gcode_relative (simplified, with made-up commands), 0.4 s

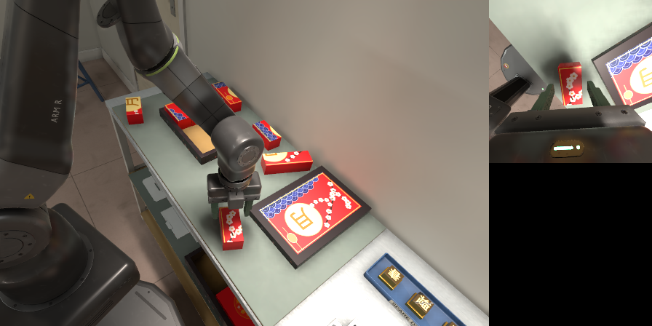R 384 -208 82, 0 0 -100, 69 -72 0, 65. Camera 54 -410 668, 60 33 -73, 57 -82 9

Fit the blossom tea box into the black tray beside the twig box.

G91 G1 X0.5 Y0.1 Z-28.1 A-0.3 B-0.1 C0.0 S45.6
